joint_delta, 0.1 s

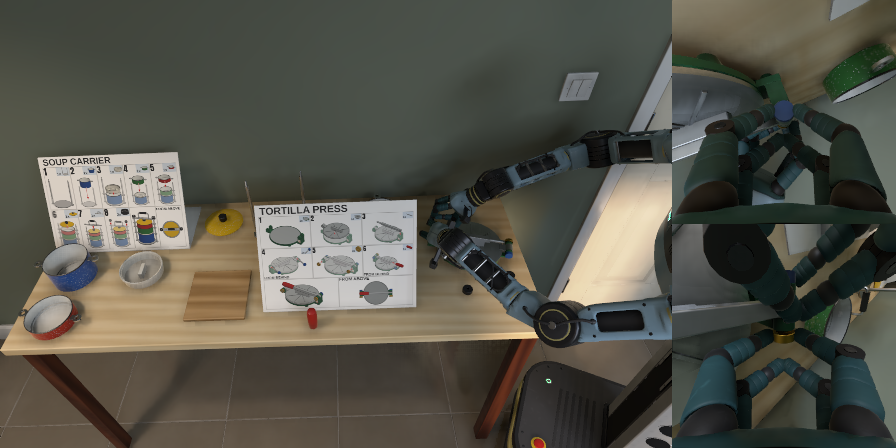R joints 49 34 -67 84 30 -48 45, 636 -140 64, 66 17 -73, 72 14 68, 17, tips 18 -16 129, 19 17 130, -19 4 128, -19 -5 128. L joints 44 4 -47 56 65 -43 -159, 621 -78 76, 38 -70 -60, 91 19 36, 15, tips 19 15 130, 19 -16 130, -19 -5 130, -19 4 130. Torso joints 739. Base. Camera 447 894 1080, 32 -63 -71, -90 -43 -4

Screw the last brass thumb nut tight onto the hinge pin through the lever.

R530479496462576460450486t500525487i500463476m500469476r500531476 L500501500502498499504485t499474487i501540471m500535472r500465471 B500500500
